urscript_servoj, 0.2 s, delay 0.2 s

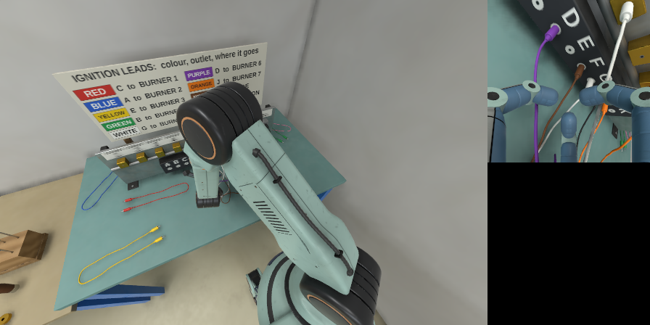R joints -30 40 125 44 -55 49, 529 159 923, 85 -14 -50, 12 -89 45, 26, tips 0 -21 133, 18 10 133, -17 10 132. Torso joints 301. Base. Camera 40 181 1547, 57 -24 -78, -38 -92 0
servoj([-0.5201, 0.7013, 2.1903, 0.7735, -0.9584, 0.8533])
rq_move(209)
set_thumb([0.000, -0.021, 0.133])
set_index([0.018, 0.010, 0.133])
set_middle([-0.017, 0.010, 0.132])
set_torso([0.301])
set_base([0.000, 0.000, 0.0000])

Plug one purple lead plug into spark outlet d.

servoj([-0.4795, 0.6027, 2.2625, 1.2135, -0.8668, 0.7710])
rq_move(208)
set_middle([-0.018, 0.010, 0.133])
set_base([0.000, 0.000, -0.0003])
